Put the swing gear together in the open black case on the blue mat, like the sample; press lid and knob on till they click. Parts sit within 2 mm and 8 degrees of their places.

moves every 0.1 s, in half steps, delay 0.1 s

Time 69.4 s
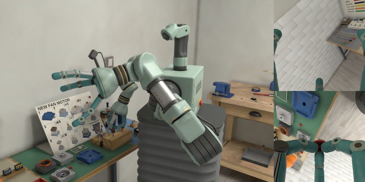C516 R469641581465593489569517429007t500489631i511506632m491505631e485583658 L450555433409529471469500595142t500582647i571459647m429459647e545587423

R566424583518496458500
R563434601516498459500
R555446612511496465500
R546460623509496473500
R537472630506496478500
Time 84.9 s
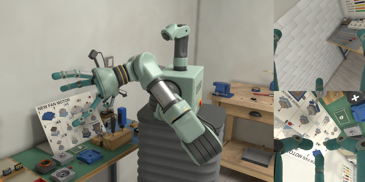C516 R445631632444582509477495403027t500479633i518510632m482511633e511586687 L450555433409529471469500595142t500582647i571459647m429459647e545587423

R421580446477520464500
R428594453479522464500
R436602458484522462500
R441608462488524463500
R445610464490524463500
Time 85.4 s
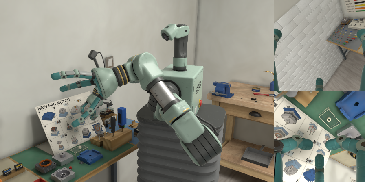C516 R428649620468595502460488409027t500479633i518510632m482511633e495597671 L450555433409529471469500595142t500582647i571459647m429459647e545587423

R447610467494524463500
R453608469495522465500
R462602476497520472500
R472592481498516480500
R483574490499512488500
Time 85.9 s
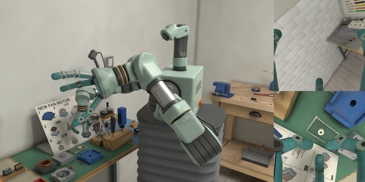C516 R418672612494600500444497417027t500479633i518510632m482511633e483606647 L450555433409529471469500595142t500582647i571459647m429459647e545587423

R492556495
R500532502
R504516502
hold
hold
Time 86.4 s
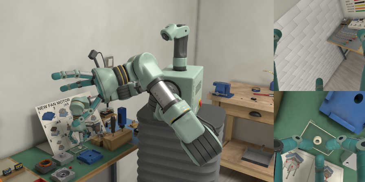C516 R416684611500600500440500420027t500479633i518510632m482511633e481611636 L450555433409529471469500595142t500582647i571459647m429459647e545587423

R502496500
hold
R502502502
R499516506
R499530508
R499538506
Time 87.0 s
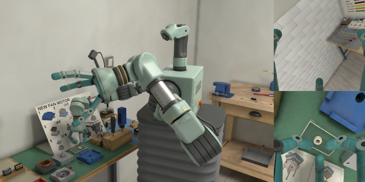C516 R416685611500600500439500420027t500479633i518510632m482511633e481612636 L450555433409529471469500595142t500582647i571459647m429459647e545587423

R502534504
R504526500
R504516502
R504508500
hold
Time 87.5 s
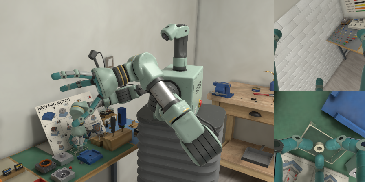C516 R415692612500600500439500420027t500479633i518510632m482511633e481615632 L450555433409529471469500595142t500582647i571459647m429459647e545587423

hold
hold
Rt500505500i496498500m504497500
hold
Rt500505500i496498500m504497500
Rt500504500i496498500m504497500
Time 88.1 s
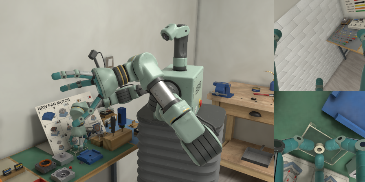C516 R415692612500600500440500420021t500482633i516509632m484509633e481615631 L450555433409529471469500595142t500582647i571459647m429459647e545587423

Rt500499500i496498500m504498500
Ri501500500m505498500
Rt500500499i499499499m501500499
Rt500503498i496498497m503498497
Rt500506497i493496496m505497496
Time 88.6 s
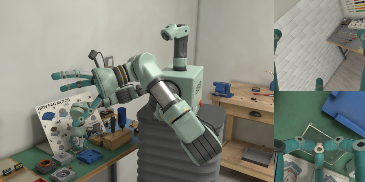C516 R415692612500600500440500420016t500483632i514508633m488507633e481615631 L450555433409529471469500595142t500582647i571459647m429459647e545587423

Rt500504498i494497497m505498497
R504484502
R506460503
R509432507499500506500
R519412512501500512500
R528402517500500520500
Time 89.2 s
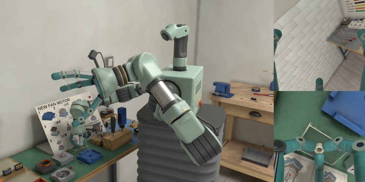C516 R415688612499600500440500420014t500484632i513508632m488507632e481613635 L450555433409529471469500595142t500582647i571459647m429459647e545587423

R540392522501498526500
R550382527501498534500t500504498
R555374532502498538500i494496496m506497496
R559372534502498540500t500505498i493496496
R565376536504498541500
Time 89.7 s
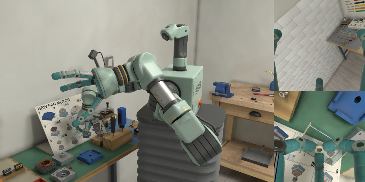C516 R423663618476597501442487420014t500484632i513508632m488507632e492604665 L450555433409529471469500595142t500582647i571459647m429459647e545587423

R569380539506498541500
R578388546508500541500
R585398551510500541500
R595412558512502537500
R602426564515502530500e587450573
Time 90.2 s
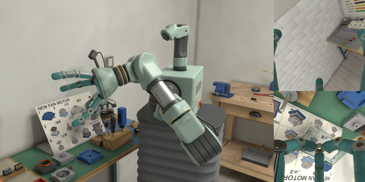C516 R435641626451587505447475419013t500485632i513508632m488507632e504596680 L450555433409529471469500595142t500582647i571459647m429459647e545587423

R606438569515502510500e582436564
R608450571511502487500
R607464573507502469500
R609472575502502458500
R611480577500502454500
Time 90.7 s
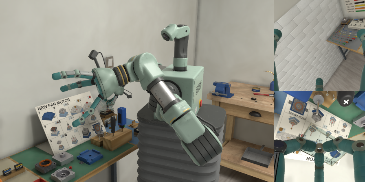C516 R456629640446583514448480417013t500485632i513508632m488507632e521585693 L450555433409529471469500595142t500582647i571459647m429459647e545587423

R615488578498502456500
R615500580496502457500
R615510580494500461500
R613526577493500465500
R609542575493500469500e616508521
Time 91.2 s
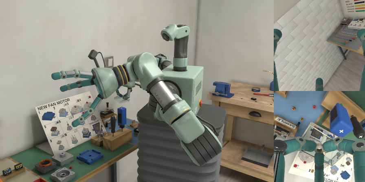C516 R480628656474596513443496418013t500485632i513508632m488507632e541579701 L450555433409529471469500595142t500582647i571459647m429459647e545587423

R600562568492500475500
R590580561494500481500
R575600552495498487500
R564614542497498490500t500504497i493496495m506498497
R547622533493498489500
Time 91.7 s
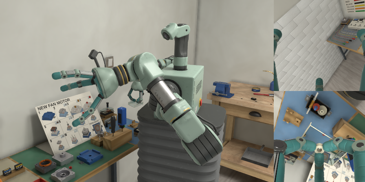C516 R501643671491599508443501418013t500485632i513508632m488507632e567585704 L450555433409529471469500595142t500582647i571459647m429459647e545587423

R534628523487500487500
R521622514487500487500
R511610507489500489500
R506586503
R504564500e488520499
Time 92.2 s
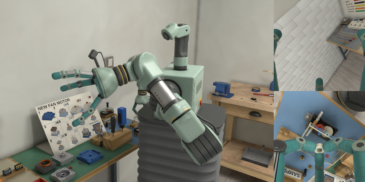C516 R507667675499600501444501417013t500485632i513508632m488507632e569592704 L450555433409529471469500595142t500582647i571459647m429459647e545587423

R504538500e492510499
Re494504499
hold
hold
hold
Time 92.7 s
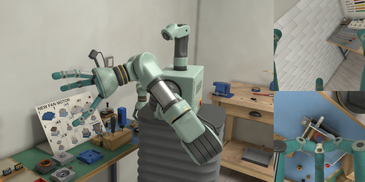C516 R507676675500600500444500417013t500485632i513508632m488507632e567594704 L450555433409529471469500595142t500582647i571459647m429459647e545587423

R500500500498500502500
R498504500498498504500
R498510500
R500512500
R500514498
R502512498
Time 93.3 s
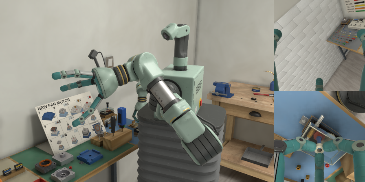C516 R507677675499600499445499417013t500485632i513508632m488507632e568595704 L450555433409529471469500595142t500582647i571459647m429459647e545587423

R502512498
R502512500
R502512500
R502514500
R502512500
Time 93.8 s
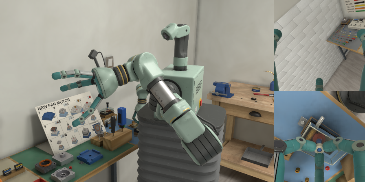C516 R507681675499600499445499417013t500485632i513508632m488507632e567597703 L450555433409529471469500595142t500582647i571459647m429459647e545587423

R502512500
R502512500
R502514500
R502514500
R502514500
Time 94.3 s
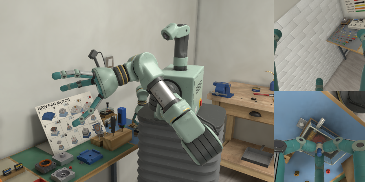C516 R507683675499600499444499417013t500485631i513508632m488507632e566597703 L450555433409529471469500595142t500582647i571459647m429459647e545587423

R502514500
R502514500
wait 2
R500506500t500502499i496498498m503499499
R502502500t500500501i499500500m501500500
R502498500t500498500i501501500m499501500
R502490500t500497500i503502500m497502500
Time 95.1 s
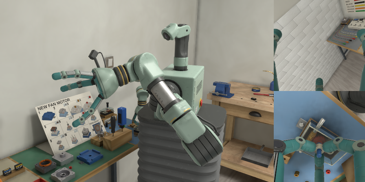C516 R507684675498600499444499417014t500484631i513508631m488507631e566598703 L450555433409529471469500595142t500582647i571459647m429459647e545587423

R500468500t500496500m497502500
R494444499i502501500
R462444502506498505500m497502501
R425464511511496511500t500499501i502501501m497502501e448494501
R391488524518494520500
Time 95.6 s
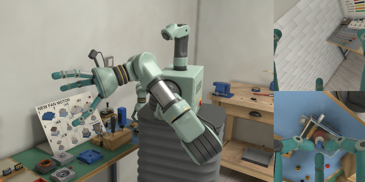C516 R505677676498600500445499417021t500480631i516510631m485509631e567596703 L450555433409529471469500595142t500582647i571459647m429459647e545587423

R380502538524492524500t500499502m498501501
R377506548524492526500i501500501
R378506552520492522500i501500501
R378506556507492509500
R378506556495490491500e392504477
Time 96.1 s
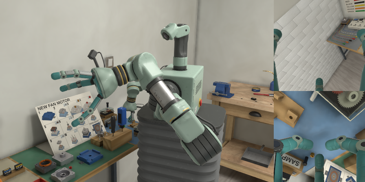C516 R480677683483598513449503414026t500479633i518510632m482510632e552598702 L450555433409529471469500595142t500582647i571459647m429459647e545587423

R382506555486492481500
R388504551482492476500
R397504546484494476500
R405506543486494481500
R422512537491494487500
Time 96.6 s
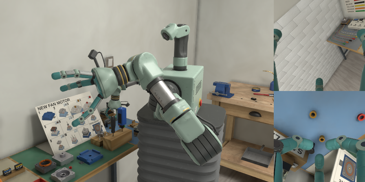C516 R454679695495600503455501411026t500479633i518510632m482510632e522600692 L450555433409529471469500595142t500582647i571459647m429459647e545587423

R447520525495496493500
R472524515
hold
hold
R502500502
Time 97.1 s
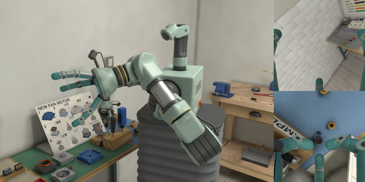C516 R445683698500600500457500410026t500479633i518510632m482510632e511603684 L450555433409529471469500595142t500582647i571459647m429459647e546587423

hold
hold
R502516500
R504532500
R504546500
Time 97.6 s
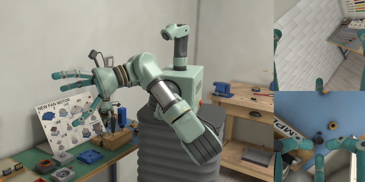C516 R445684699500600500457500410026t500479633i518510632m482510632e511603684 L450555433409529471469500595142t500582647i571459647m429459647e545587423

R504544502
R502538500
R502526500
R504516500
hold
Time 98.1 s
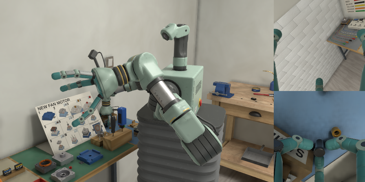C516 R445693699500600500457500410026t500479633i518510632m482510632e509609681 L450555433409529471469500595142t500582647i571459647m429459647e545587423

hold
hold
Rt500505500i497498500m503498500
Ri496498500m504498500
Rt500505500i496498500m504498500
Rt500504500i496498500m504498500
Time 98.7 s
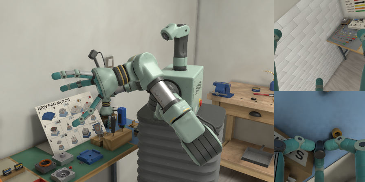C516 R445693699500600500457500410019t500483633i516509632m485509633e509609680 L450555433409529471469500595142t500582647i571459647m429459647e545587423

Rt500504500i496498500m504497500
R502496500t500501500i496497500m504497500
Rt500501498i498499498m502499498
Rt500503497i495497496m505497496
Rt500507495i492495493m508496493
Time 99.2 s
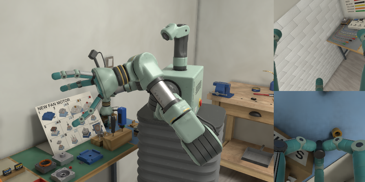C516 R445693699500600500457500410014t500485633i513507633m487507633e509609680 L450555433409529471469500595142t500582647i571459647m429459647e545587423

hold
R504494498
R510478497t500505497
R523458492502500500500
R542452486506502505500
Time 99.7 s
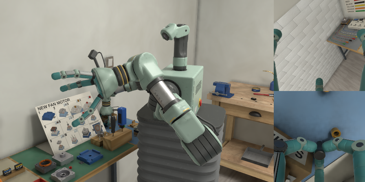C516 R445692698500600500457500410012t500486632i513507632m488507631e509609681 L450555433409529471469500595142t500582647i571459647m429459647e545587423

R560456478507502511500
R575464473509502515500
R587464468512502519500
R596464463518500522500
R607462456518502522500
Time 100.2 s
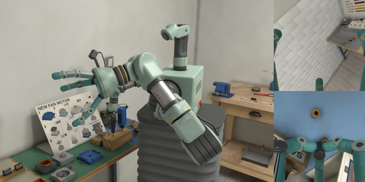C516 R458683694491599507455502411012t500486632i513507632m488507631e527602694 L450555433409529471469500595142t500582647i571459647m429459647e546587423

R613458451518502520500
R620456447509502511500
R621456450496502496500
R621456452484502482500
R621454454477502472500e563464510
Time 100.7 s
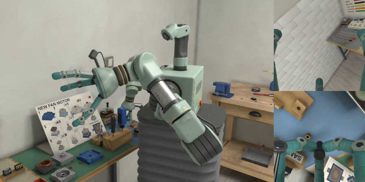C516 R482675685483597515454506411012t500486632i513507632m488507631e552597702 L450555433409529471469500595142t500582647i571459647m429459647e545587423

R615458455475502471500e560464508
R607464458478500476500
R586480466483500484500
R563500476
R535512487494500495500
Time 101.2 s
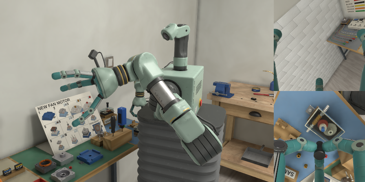C516 R504668676498600502453501412012t500486632i513507632m488507631e565591704 L450555433409529471469500595142t500582647i571459647m429459647e545587423

R517512494
hold
hold
hold
hold
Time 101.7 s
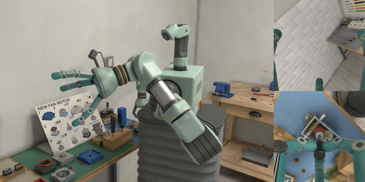C516 R507670675500600500453500411012t500486632i513507632m488507631e568591704 L450555433409529471469500595142t500582647i571459647m429459647e545587423

Rt500506496i491495494m509495495
R502502500t500507495i489494492m510494493
R502508500500500498500t500508495
R502512500502500498500
R502514500
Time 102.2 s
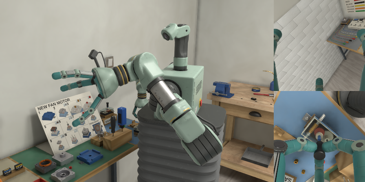C516 R507671675500600500453500411012t500486631i512507631m488507631e568592704 L450555433409529471469500595142t500582647i571459647m429459647e545587423

R502512500
R502512500
R502512500
R502514500
R502514500
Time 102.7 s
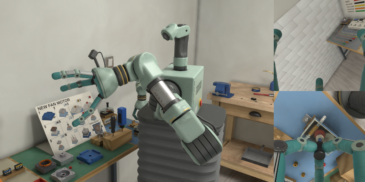C516 R507674676501600501453501411012t500486631i512507631m488507631e567593704 L450555433409529471469500595142t500582647i571459647m429459647e545587423

R502514500
R502512498
R502512498
R502512498
R502514500
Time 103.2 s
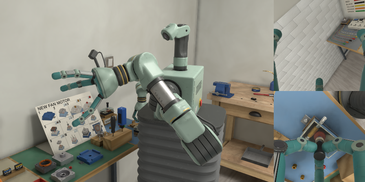C516 R507677675500600501454501411011t500487631i512507631m488507631e566594704 L450555433409529471469500595142t500582647i571459647m429459647e545587423

R504514500i490493494
hold
hold
hold
hold
R504506500t500506497i492494495m509496495
